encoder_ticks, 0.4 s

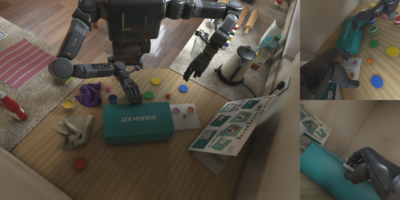R joints 67 33 -120 125 -44 -91 109, 417 -37 103, 79 21 -58, 56 16 82, 23, tips 15 28 124, 21 66 125, 4 66 125, -12 63 122, -27 67 109. L joints 95 83 -89 127 103 -59 -14, 345 257 201, 0 0 -100, -56 83 0, 75, tips 15 -2 125, 24 -91 125, 6 -92 126, -10 -40 66, -21 -39 59. Torso joints 393. Base. Camera 926 -199 988, -49 22 -85, 22 97 12
2813,2420,687,3473,1549,1016,3291,23,15,28,124,21,66,125,4,66,125,-12,63,122,-27,67,109,3131,2994,1041,3493,3219,1379,1888,75,15,-2,125,24,-91,125,6,-92,126,-10,-40,66,-21,-39,59,393,0,0,2048

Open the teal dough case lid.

2813,2420,687,3473,1549,1016,3291,15,15,33,124,21,66,125,4,59,125,-12,56,122,-28,58,109,3131,2994,1041,3493,3219,1379,1888,75,15,-2,124,24,-92,125,6,-91,126,-10,-40,66,-21,-39,59,393,0,0,2048
